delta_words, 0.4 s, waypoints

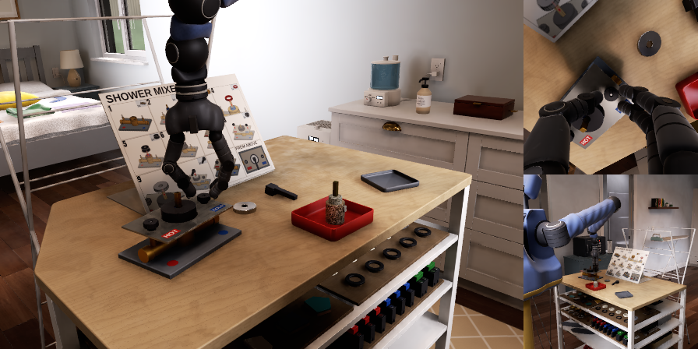R -131 318 842, 2 100 1, 100 -2 8, 25, tips 0 -24 177, 15 23 178, -15 23 178. Camera 420, -1 33 94, 100 4 0

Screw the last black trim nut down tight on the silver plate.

R up 1 near 2 ccw 50 close 1t500500500i500500500m500500500
